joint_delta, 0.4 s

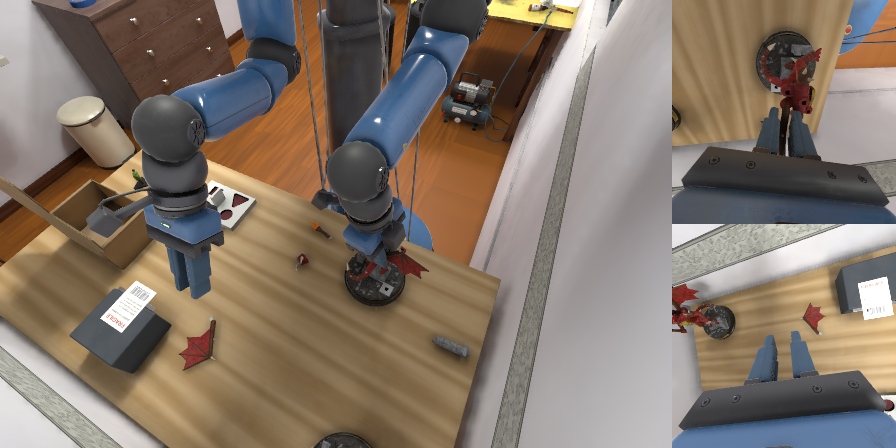R joints 30 -1 114 0 -83 -163, 469 -440 245, 43 -24 -87, -69 -70 -14, 22. L joints -47 34 54 -11 -95 81, 468 -134 167, 5 22 -97, -57 81 16, 18. Torso joints 830. Base. Camera 727 -276 687, -55 13 -83, 28 96 -4

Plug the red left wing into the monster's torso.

R499500487487503558500 L495499536501470499500 B500500500
